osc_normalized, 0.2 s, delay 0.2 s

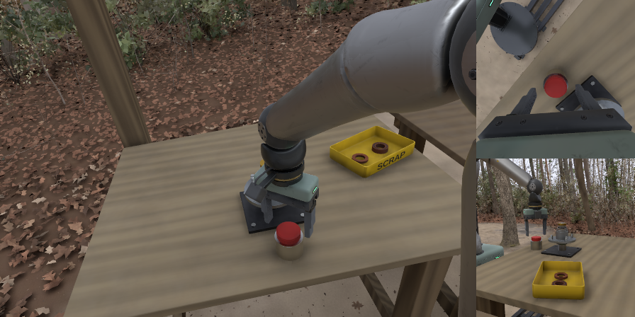R 428 91 83, 0 0 -100, 65 76 0, 78. Base. Camera -8 187 539, 84 -3 -54, -12 -98 -13

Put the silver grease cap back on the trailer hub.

[0.000, 0.000, -0.119, 0.000, 0.000, 0.000, -0.42, 0.000, 0.000, 0.000]
